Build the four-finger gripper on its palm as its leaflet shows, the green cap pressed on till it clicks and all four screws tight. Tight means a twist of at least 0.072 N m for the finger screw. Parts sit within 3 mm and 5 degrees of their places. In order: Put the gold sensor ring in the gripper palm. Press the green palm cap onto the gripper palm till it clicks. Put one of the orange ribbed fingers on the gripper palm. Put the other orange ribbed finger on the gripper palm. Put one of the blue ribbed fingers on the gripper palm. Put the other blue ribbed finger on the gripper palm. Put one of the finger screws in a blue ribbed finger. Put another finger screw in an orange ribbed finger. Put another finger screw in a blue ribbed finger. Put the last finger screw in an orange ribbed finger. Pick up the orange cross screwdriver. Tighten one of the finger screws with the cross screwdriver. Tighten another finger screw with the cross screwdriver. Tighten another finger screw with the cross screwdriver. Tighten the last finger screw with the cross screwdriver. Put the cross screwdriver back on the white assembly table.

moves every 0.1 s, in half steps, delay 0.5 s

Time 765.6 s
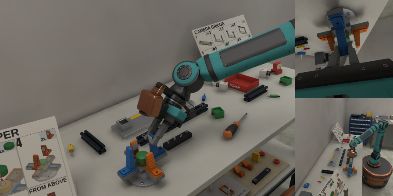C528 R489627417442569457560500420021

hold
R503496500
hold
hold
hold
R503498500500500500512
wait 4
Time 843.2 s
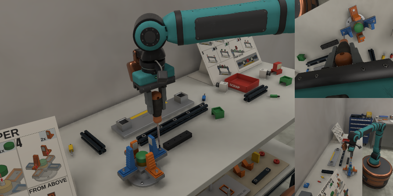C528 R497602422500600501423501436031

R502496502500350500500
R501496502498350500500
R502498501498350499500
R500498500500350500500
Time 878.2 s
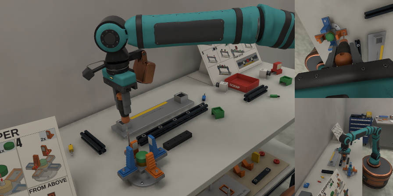C528 R472602426500600500425500566031

R504496501500350502500
R504496500499350502500
R504496501500350500500
R504496501500350500500
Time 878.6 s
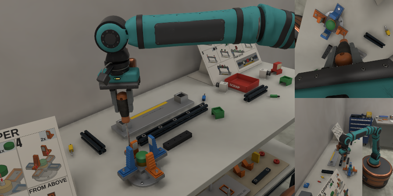C528 R473602425500600500400500492031

R503496501500350500500
R503496501500350500500
R502496502498350500500
R502496502498350500500
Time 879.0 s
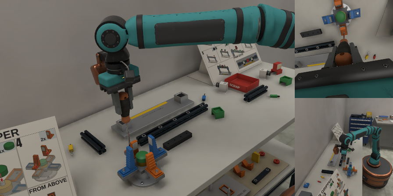C528 R473602426500600500437500422031

R502496502500350500500
R500496500500350500500
R500496500500350500500
R500496500500350500500
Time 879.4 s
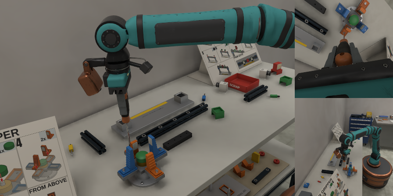C528 R473602426500600500512500401031

R502496499500348500500
R502496499500350500500
R502502498500378500500
R502510498500422500500
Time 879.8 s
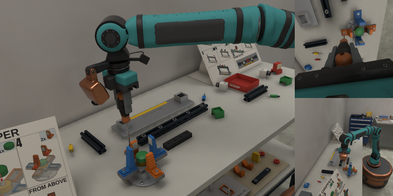C528 R473602426500600500580500440031

R502512499
R503506499500484500500
R503502499500494500500
hold
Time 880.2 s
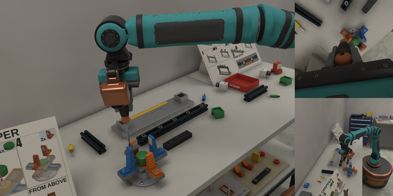C528 R472602426500600500599500516031

hold
R502502501500508500500
R502502501500546500500
R502502501500590500500
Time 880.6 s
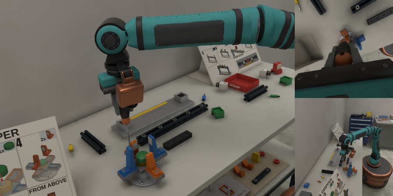C528 R472603426500600500592500540031

R504502500500624500500
R504502499500642500500
R506502500500648500500
R504502500500652500500
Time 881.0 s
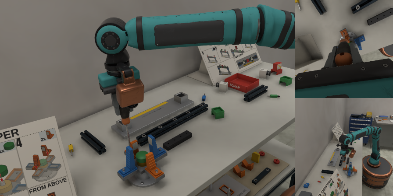C528 R472603426500600500593500536031

R504502499500652500500
R504502500500652500500
R504502499500652500500
R504502498500652500500
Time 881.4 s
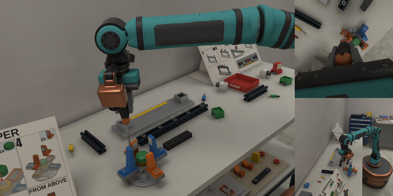C528 R472603426500600500595500469031

R504502497500654500500
R503502497500654500500
R504502496500654500500
R504502497500652500500
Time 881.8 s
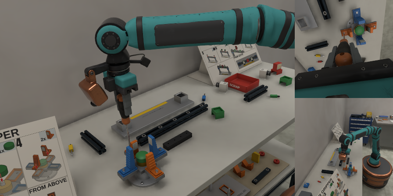C528 R473603426500600500543500410031

R503502497500652500500
R501502497500652500500
R500502497501652499500
R499502497501652498500
